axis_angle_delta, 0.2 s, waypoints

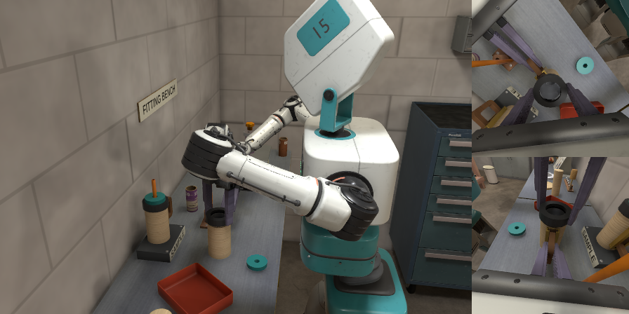R 375 -103 79, 7 82 -57, 100 -9 0, 12. L 382 -31 135, 0 0 -100, -83 56 0, 77. Base. Camera 161 956 748, 15 -91 -39, -99 -16 -1

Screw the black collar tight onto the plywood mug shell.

right position: 0.0 0.0 0.0; rotation: 0.29 0.29 -0.91 0.1; gripper: 0.0
left position: 0.0 0.0 -0.2; rotation: 0.00 0.00 -1.00 27.5; gripper: 7.3
base: 0.0 0.0 0.0
